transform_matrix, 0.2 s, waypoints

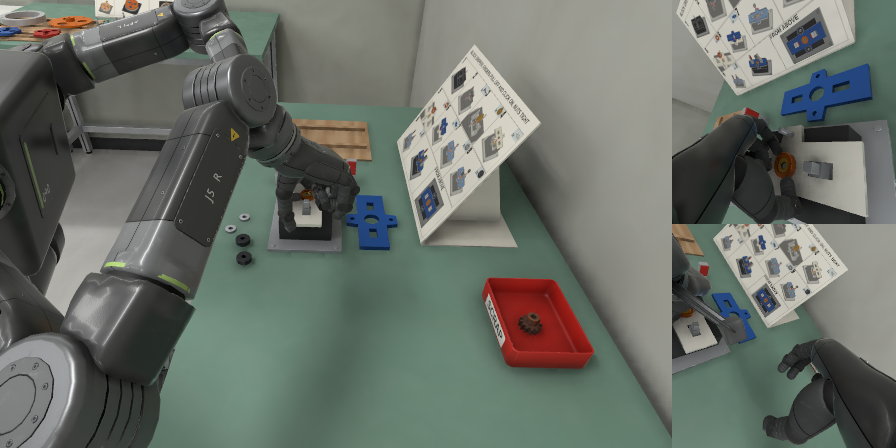R 482 -210 187, 0 0 -100, 96 28 0, 56, tips 15 12 125, 24 82 125, 6 82 125, -10 40 66, -21 39 59. L 515 20 55, -5 14 -99, -93 -37 -1, 17, tips 17 -25 106, 17 -69 106, 6 -43 68, -10 -41 61, -21 -40 54. Base. Camera 378 -688 557, 22 76 -62, 97 -24 4
right matrix: -0.276 0.961 -0.001 0.482 0.961 0.276 0.005 -0.210 0.005 0.001 -1.000 0.187; gripper: 0.056; thumb: 0.015 0.012 0.125; index: 0.024 0.082 0.125; middle: 0.006 0.082 0.125; ring: -0.010 0.040 0.066; little: -0.021 0.039 0.059
left matrix: 0.370 -0.928 -0.049 0.515 -0.917 -0.374 0.141 0.020 -0.149 -0.008 -0.989 0.055; gripper: 0.017; thumb: 0.017 -0.025 0.106; index: 0.017 -0.069 0.106; middle: 0.006 -0.043 0.068; ring: -0.010 -0.041 0.061; little: -0.021 -0.040 0.054
base: 0.000 0.000 0.000

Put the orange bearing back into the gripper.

right matrix: -0.276 0.961 0.000 0.482 0.961 0.276 0.005 -0.210 0.005 0.001 -1.000 0.187; thumb: 0.015 0.011 0.125; index: 0.024 0.083 0.125
left matrix: 0.371 -0.927 -0.047 0.522 -0.917 -0.374 0.141 0.017 -0.148 -0.009 -0.989 0.080; gripper: 0.021; thumb: 0.017 -0.021 0.107; index: 0.017 -0.073 0.107; middle: 0.006 -0.043 0.069; ring: -0.010 -0.041 0.060; little: -0.021 -0.040 0.055
